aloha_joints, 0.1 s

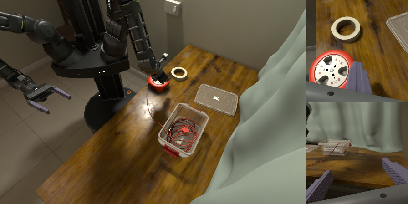R joints 28 33 -14 141 87 75 -19, 410 -127 158, 57 81 -12, 81 -54 23, 110. L joints -32 26 -57 130 -44 49 125, 283 441 113, -36 47 -81, 90 39 -18, 0. Torso joints 536. Camera 895 267 742, -59 9 -80, 15 99 0
[-0.561, 0.457, -1.001, 2.268, -0.767, 0.848, 2.178, 0.00, 0.481, 0.579, -0.252, 2.462, 1.516, 1.312, -0.336, 1.00, 0.536]

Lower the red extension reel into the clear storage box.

[-0.552, 0.467, -0.997, 2.266, -0.759, 0.844, 2.181, 0.00, 0.481, 0.578, -0.252, 2.463, 1.516, 1.312, -0.336, 1.00, 0.536]
